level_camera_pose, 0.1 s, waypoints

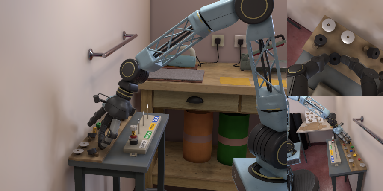R -148 571 1352, -42 90 -11, -31 -2 95, 24, tips 0 -26 176, 30 120 161, 0 22 178, -30 120 161. Camera 607, 0 28 96, 100 0 0
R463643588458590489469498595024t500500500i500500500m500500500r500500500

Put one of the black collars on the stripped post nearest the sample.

R463643588458590489469498595009t500509497i500490508m500486495r500490508
